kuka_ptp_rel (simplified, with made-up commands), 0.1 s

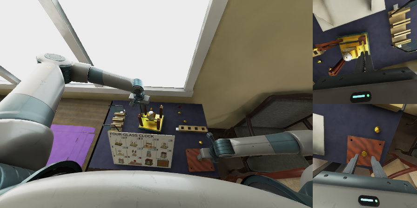R joints 57 60 -121 134 -149 66 -92, 264 -299 867, 0 0 -100, 9 -100 0, 50. L joints 84 30 -117 104 76 -62 71, 542 139 956, 0 0 -100, 15 99 0, 5. Torso joints 919. Base. Camera 128 4 1635, 58 4 -81, 7 -100 0

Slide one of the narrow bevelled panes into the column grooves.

L: PTP_REL {A1 -0.03, A2 0.01, A3 -0.02, A4 0.10, A5 -0.13, A6 0.01, A7 0.12}
L: GRIP(23.6)
